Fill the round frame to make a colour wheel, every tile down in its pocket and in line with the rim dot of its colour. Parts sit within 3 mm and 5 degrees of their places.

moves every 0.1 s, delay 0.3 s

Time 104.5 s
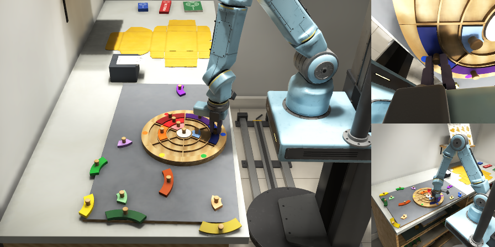C536 R528704524502600500406502535012e547575540

hold
R500500500
R501500499
R502493499
R502481500
R500473501500500501500
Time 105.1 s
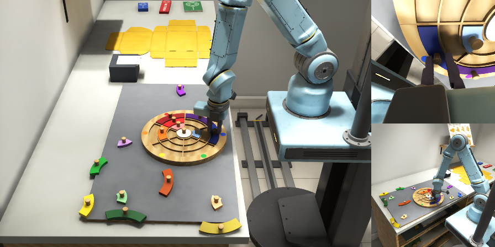C536 R528704524502600500406502535021e548575540

R498475500500500502500
R497482500500500502500
hold
R500499500
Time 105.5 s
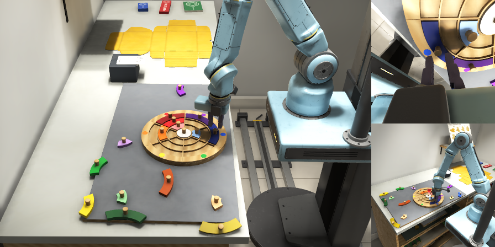C536 R528695524501600500406501535021e556569545

R500500500
hold
B500503500
B500511500
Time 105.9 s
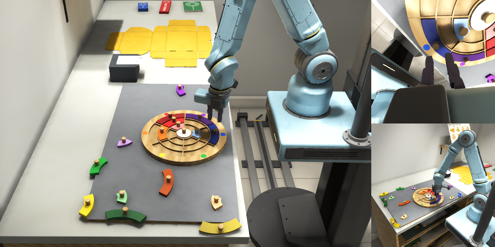C536 R528692524500600500406500535021e557568546

B500523500
B499536500
B499546500
B499553500
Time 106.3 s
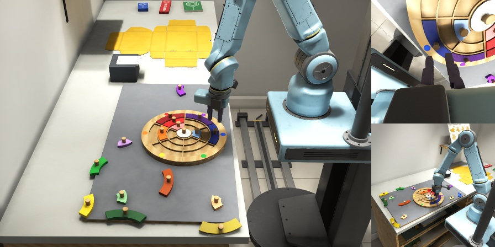C536 R528692521500600500406500535021e557568541

B499559501
B499561501
B499561500
B499559500
